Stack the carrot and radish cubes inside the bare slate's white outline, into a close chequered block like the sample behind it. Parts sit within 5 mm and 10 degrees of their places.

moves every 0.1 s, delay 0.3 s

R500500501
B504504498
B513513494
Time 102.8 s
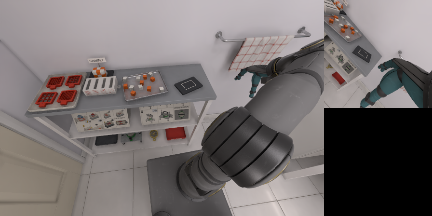C553 R580589340500600500482500598081t513490603i518589604m503590605e527545265

B524524489
B532532485
B535535484
B532533485
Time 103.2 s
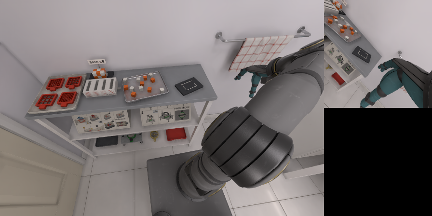C553 R578587346500600500482500598081t513490603i518589604m503590605e526544270

B524525489
B512512494
hold
hold
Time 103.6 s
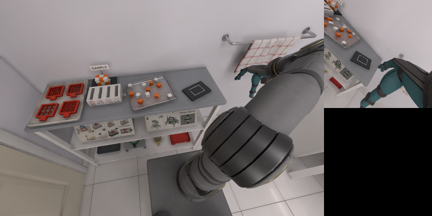C554 R581590346500600500482500598081t513490603i518589604m503590605e530546270

hold
hold
hold
hold
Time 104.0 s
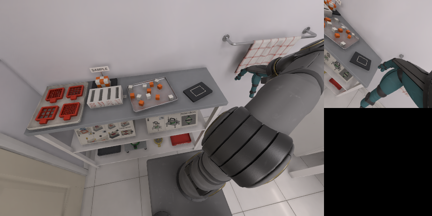C554 R582589340500600500482500598081t513490603i518589604m503590605e529545266

R493504512t500501501i500499501m500498500
R485509524500501500500t500507501i500493501m500493500
R474515540500502500500t500511501i500488501m500488500
R464519550500504500500t500514501i500489500m500488500
R455522556500505500500t500513500i500494499m500488500
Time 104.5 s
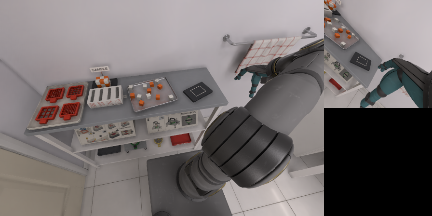C554 R582589341500600500482500598081t513490603i518589604m503589605e529545265

R448523556500505500500t500512500i500493499m500488500
R442523552501505500500t500506500i500489500m500489500
R438523547501505500500t500506500i500490500m500495500
R433524541501505500500t500504500i500496500m500496500
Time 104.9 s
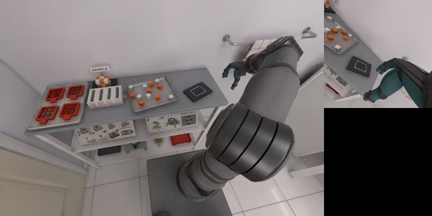C554 R571595355500600499486501599060t513504605i518575606m503576605e531545268

R429524534501505500500i500499500
R426524526501505500500t501513498i500493499m500494499
R423523518501505500500t500501500i500498500m500499500
R422523510501504500500
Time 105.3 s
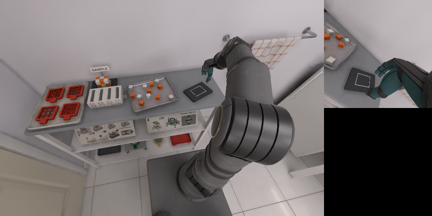C554 R551603372500600499492501600042t513512605i518566606m503567605e534545272

R422523503501504500500i500503500
R424523496501504500500
R428522491501505501500
R440518489
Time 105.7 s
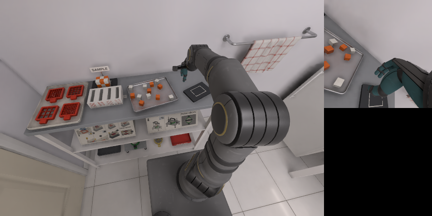C554 R526611379500600499498501600034t513516604i518563605m503564605e535546277

R455514490
R473508494
R487504497
hold
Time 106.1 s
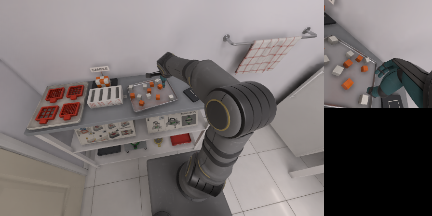C554 R501619376500600500502500600038t513514605i518565605m503564605e534547283

hold
hold
hold
hold
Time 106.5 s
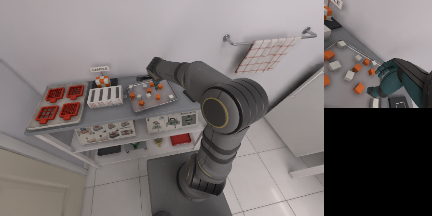C554 R494621375500600500503500600038t513514605i518565605m503564605e533547284

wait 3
R501500501
hold
hold
R501510500500501500500
R501520500500502500500
R501533500499503500500e503505517
R501540500499504499500e502507521
R502541500e501508521
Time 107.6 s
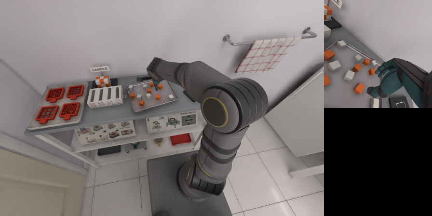C554 R494622375500600500503500600038t513514605i518565605m503565605e533548285

R501537499500503500500e498508519
R501529499
R500522500
R500513500
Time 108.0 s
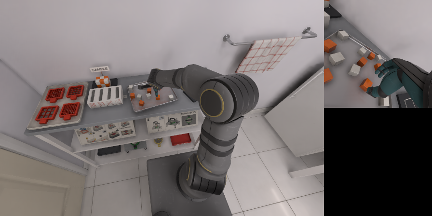C554 R495635375501600499507501600038t513514605i518565605m503565605e534550291

hold
hold
R501500500
hold
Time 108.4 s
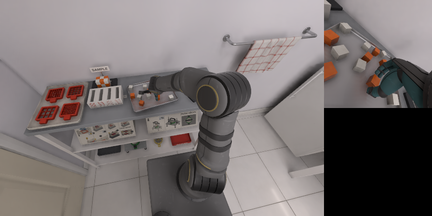C554 R494643375500600499509501600038t513514605i518565605m503565605e533552295

hold
Rt500506500i500495500m500495500
hold
Rt500506500m500495500
Rt500505500i500495500m500495500
Rt500504500i500496500m500495500
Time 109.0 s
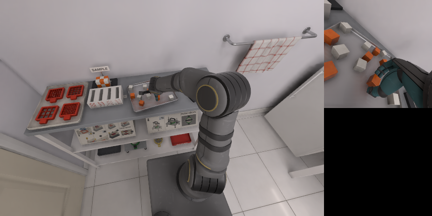C554 R495643374500600500509500600034t513516605i518563605m503563605e533552296

Rt500504500i500495500m500495500
Rt500505500i500495500m500495500
Rt500499500i500495500m500500499
Rt500504499i500499499m500498499
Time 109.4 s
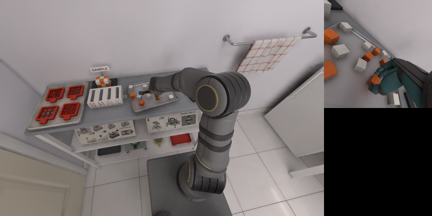C554 R495643374500600500509500600023t513522605i518557605m503557605e533552296

Rt501510497i500496498m500497498
Rt501516496i500494498m500495499
Ri500493498
R501493501i499492498
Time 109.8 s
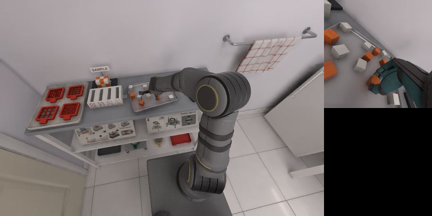C554 R495643374500600500509500600021t513521605i518555605m503555605e533552296

R501481501m500494498
R506469506500497500500
R516461514500493500500
R531463525500488500500
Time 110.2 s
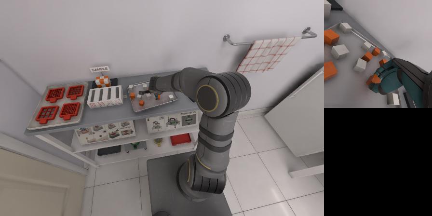C554 R495642375500600500509500600019t513524604i518556605m503556606e533552295

R545472534500484500500
R557483538500481500500e537509511
R565490537500480500500e548515516
R570494531501480500500e557520514
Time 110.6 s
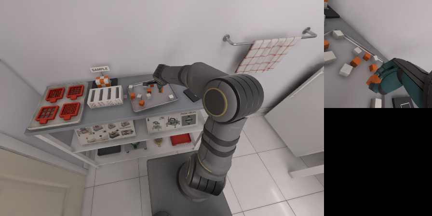C554 R501630380500600499500501600019t513524604i517555605m503555605e536550291

R573496523501480500500
R575499515501480500500
R576501507501480500500
R575503499501480501500
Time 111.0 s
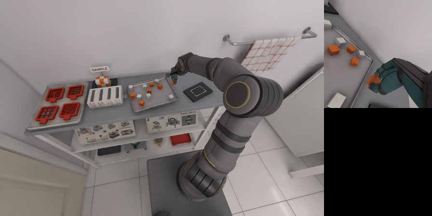C554 R522626391500600499477501597019t513524604i517555605m503555605e550554295

R572504492500481501500
R563505488500484500500
R550504487500489500500
R533503490
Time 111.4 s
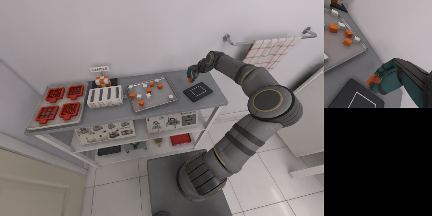C554 R547627393500600500455500590019t513524604i517555605m503555605e570564295

R518502494
R507501498
Rt499513496
hold
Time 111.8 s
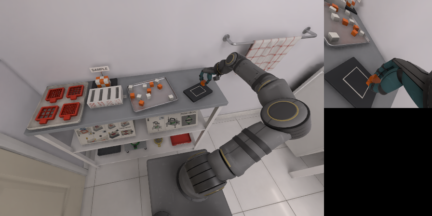C554 R563628389499600500445499583019t513524604i517555605m503555605e581571292

hold
hold
hold
hold
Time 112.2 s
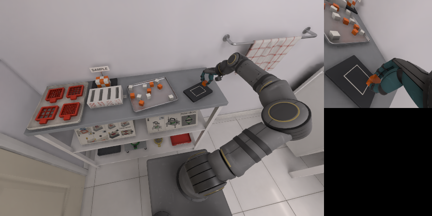C554 R565628389500600500445500583019t512523604i517555605m503555605e581572291

hold
R499500500
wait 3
R500506500
R500513500501500499500
R500518500e506507500
R500520500
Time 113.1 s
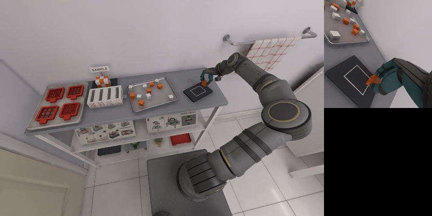C554 R564628389500600500445500583019t512523604i517555605m503555605e581572291

R500519500
R500518500t501513496m501494497
R500515500
R500512500
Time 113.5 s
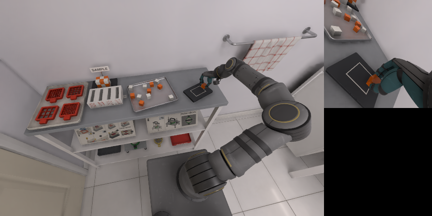C554 R564634389500600501445499583019t512523604i517555605m503555605e583574291

R500509500
R500507500
hold
hold
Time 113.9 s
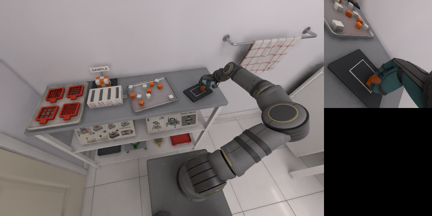C554 R564639389501600501445499583019t512523604i517555605m504555605e584575292

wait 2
Rt501507498i500496499m500497499
Rt500500501i500499500m500499500
Rt500499500i500501500m500501500
Rt500499500i500502500m500502500
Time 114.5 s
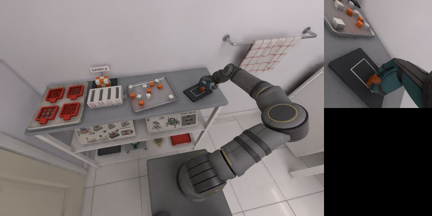C554 R564641389501600501445499583019t512523604i517555605m504555605e584576292

Rt500499499i500503500m500503500
Rt500498500i500503500m500503500
Rt500493500i500507500m500507500
hold
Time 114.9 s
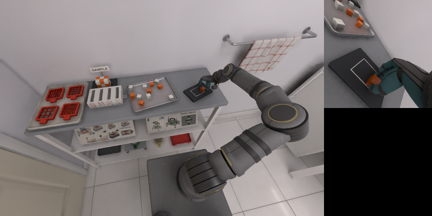C554 R564641389501600501445499583023t512521605i517557605m504557605e584576292

Rm500505500
hold
hold
Ri501501500
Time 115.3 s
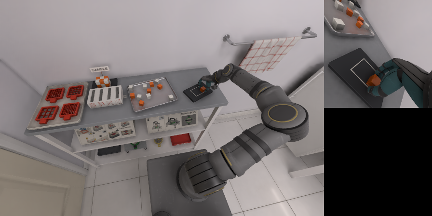C554 R564641389501600501445499583035t512515605i517563605m504563605e584576292

R499493501
R499482501
R489471503500502499500
R472467507500506499500
R452470511500509500500
R437477513500512500500
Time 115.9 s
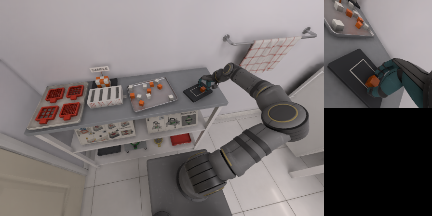C554 R564639389501600501445499583038t512514605i518565605m504564605e583575292

R430485513500513500500
R426490512500513500500
R425494511500513501500
R424496509500513501500e451485516
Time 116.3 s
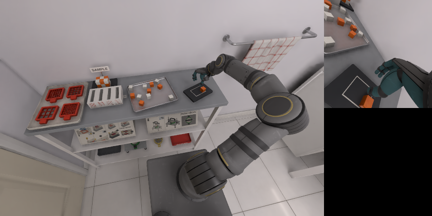C554 R551629392501600501452500588038t512514605i518565605m504564605e575567294

R425498507500513500500e451490515
R424500506501513500500e451494515
R424503504501514500500
R424506502501514501500
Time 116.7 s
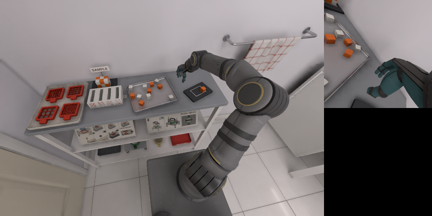C554 R526626396501600500467500594038t512514605i518565605m504564605e558559299

R426508500500513500500
R428511499500512500500
R436512498500510500500
R448511498501507500500
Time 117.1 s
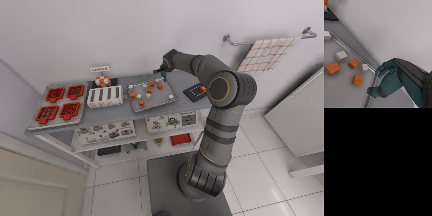C554 R501627397501600500482500598038t512514605i518565605m504564605e541558305

R465507498
R482504499
R493502499
hold
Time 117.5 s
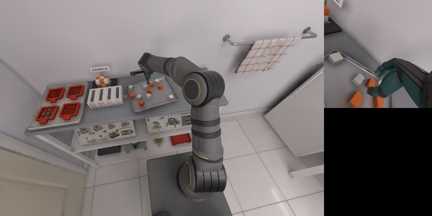C554 R478631397501600499494501600038t512514605i518565605m504564605e527562311

hold
R501499500
hold
hold
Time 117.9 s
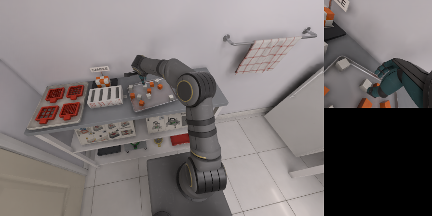C554 R473632397501600500495500600038t512514605i518565605m504564605e524564311

hold
hold
hold
R502499500
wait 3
R501508500500501501500
R501516500
R501522500e500507507
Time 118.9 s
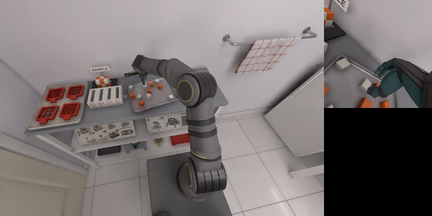C554 R474632397501600500495500600038t512514605i518565605m504564605e525564311

R501523501
R501521501
R500517500
R500510500
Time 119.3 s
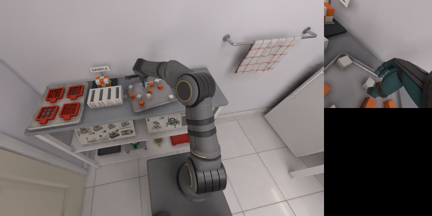C554 R474637397500600500496500600038t512514605i518565605m504564605e524564312

hold
hold
hold
Rt501503500i500498500m500498500
